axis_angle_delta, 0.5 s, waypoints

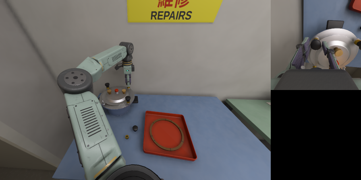R 826 23 181, 0 0 -100, -100 -4 0, 40. Base. Camera 242 -4 560, 79 -4 -61, -5 -100 0

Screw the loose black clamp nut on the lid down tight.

position: 0.0 0.0 0.0; gripper: 2.2
base: 0.0 0.0 0.0
